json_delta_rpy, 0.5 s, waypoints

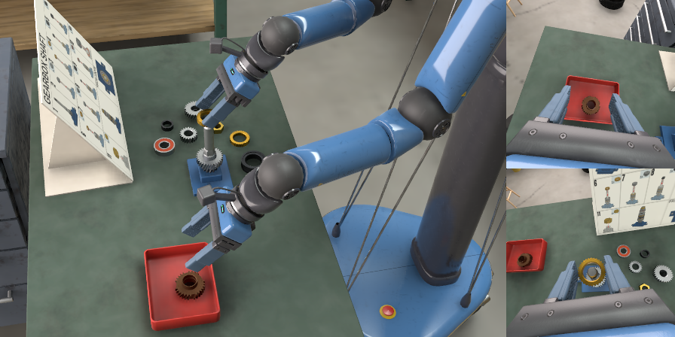R 587 61 195, 67 6 -74, 9 -100 0, 47. L 663 371 157, 67 -4 -74, -6 -100 0, 68. Base. Camera 740 1129 1155, -16 -67 -72, -98 21 3

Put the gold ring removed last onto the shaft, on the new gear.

{"right": {"position": {"x": 0.5, "y": 0.5, "z": -75.8}, "rotation": {"roll": 0.1, "pitch": -0.1, "yaw": 0.0}, "grip": 0.38}, "left": {"position": {"x": -0.3, "y": 0.0, "z": 0.2}}, "base": {"forward": 0.1, "left": 0.0, "turn_left": 0.0}}
